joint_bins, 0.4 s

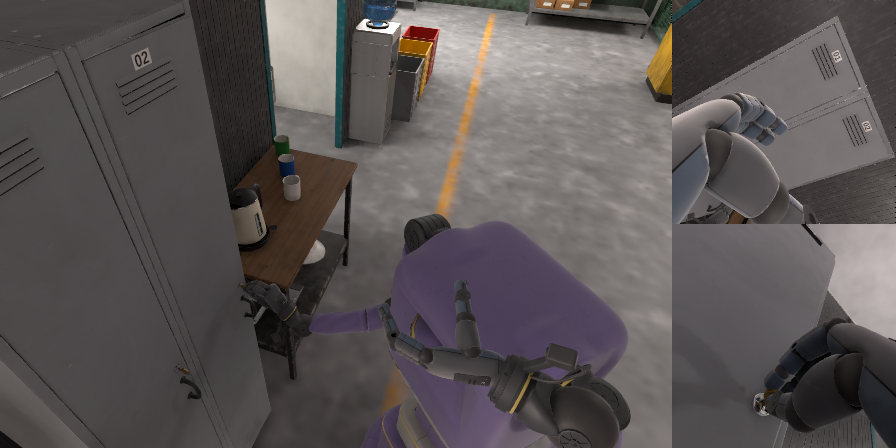R joints 9 -1 21 83 31 48 -42, 495 -485 1011, 63 -77 -1, -1 -2 100, 0, tips 17 32 105, 26 48 107, 7 48 107. L joints 98 33 -21 107 91 -70 127, 372 111 1593, -15 -97 17, -95 19 26, 83, tips 17 11 104, 26 -92 107, 7 -92 107. Torso joints 411. Camera 618 353 2018, -33 -67 -67, -90 43 2

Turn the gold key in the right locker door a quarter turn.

128 128 128 128 128 128 128 115 128 113 128 128 142 128 128 141 128 128 128 128 128 128 128 128 255 128 128 128 128 128 128 128 128 128 128
